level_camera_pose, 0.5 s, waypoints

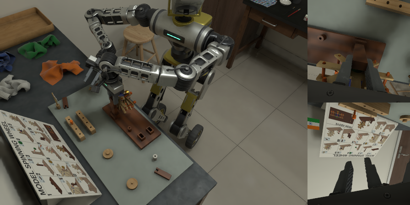R -277 762 741, -33 18 -93, 90 37 -25, 24. L -163 793 669, -2 100 -2, -66 1 75, 25. Base. Camera 938, 1 77 64, 100 -2 0
R431690435467518407590537475024 L459698417498600498434501575025 B500500500

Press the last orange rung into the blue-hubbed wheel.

R417698419482565426598515490024 L460699418500600499435501576000
